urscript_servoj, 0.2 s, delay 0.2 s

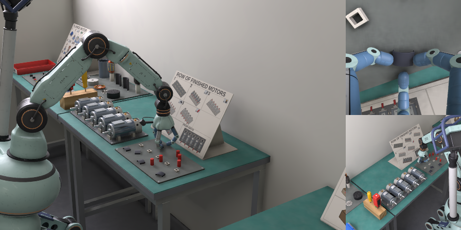R joints 18 29 96 5 45 -55, 477 -158 809, 0 0 -100, 83 56 0, 31, tips 0 -26 133, 21 13 133, -18 10 132. Torso joints 165. Base. Camera -571 -1835 1722, 51 78 -36, 84 -55 0
servoj([0.3101, 0.4990, 1.6686, 0.0894, 0.7907, -0.9632])
rq_move(199)
set_thumb([0.000, -0.026, 0.133])
set_index([0.021, 0.013, 0.133])
set_middle([-0.018, 0.010, 0.132])
set_torso([0.165])
set_base([0.000, 0.000, 0.0000])

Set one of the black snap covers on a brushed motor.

servoj([0.2991, 0.4608, 1.6642, 0.0828, 0.8325, -0.9539])
rq_move(230)
set_thumb([0.000, -0.020, 0.131])
set_index([0.017, 0.009, 0.131])
set_middle([-0.015, 0.008, 0.129])
set_base([0.000, 0.000, -0.0001])
